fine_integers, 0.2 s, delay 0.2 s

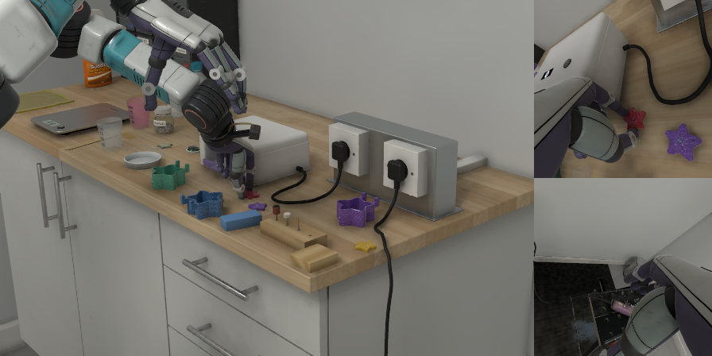R 496 0 342, 0 0 -100, 100 0 0, 93, tips 15 -10 122, 21 103 119, 4 105 123, -13 105 119, -28 101 98. L 457 539 15, -1 -4 -100, -23 -97 4, 2, tips 21 -42 121, 20 -82 123, 7 -36 87, -9 -32 81, -18 -32 72. Camera 718 -1049 627, -12 93 -34, 99 12 -3
49607,-20,34193,-22236,-22191,3,9310,1482,-972,12204,2128,10338,11906,394,10507,12291,-1256,10536,11947,-2838,10149,9843,45747,53906,1471,30787,-3569,-110,196,2115,-4229,12116,2027,-8216,12288,659,-3635,8720,-910,-3180,8095,-1799,-3209,7175

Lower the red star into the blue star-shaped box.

49673,-328,34164,-22278,-22142,17,9310,1481,-970,12204,2128,10337,11907,393,10506,12291,-1256,10535,11947,-2838,10148,9843,46100,53569,1415,30722,-3653,-146,173,2115,-4215,12115,2146,-8157,12358,636,-3638,8788,-916,-3174,8077,-1754,-3218,7179
